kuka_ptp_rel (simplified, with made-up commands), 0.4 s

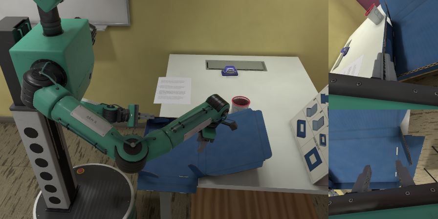R joints 69 28 -71 76 83 -102 41, 638 -163 154, -25 6 -97, 8 -99 -8, 50. L joints -32 0 -31 121 -84 -44 17, 403 125 65, 94 26 -22, -2 -61 -79, 2. Torso joints 628. Base. Camera 590 -1124 1030, -8 80 -59, 100 8 -2

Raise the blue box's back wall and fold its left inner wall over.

R: PTP_REL {A1 -2.44, A2 3.09, A3 1.88, A4 -6.63, A5 3.26, A6 -0.77, A7 -9.35}
L: PTP_REL {A1 -0.03, A2 0.05, A3 0.04, A4 0.03, A5 0.02, A6 0.03, A7 0.06}
L: GRIP(0.0)
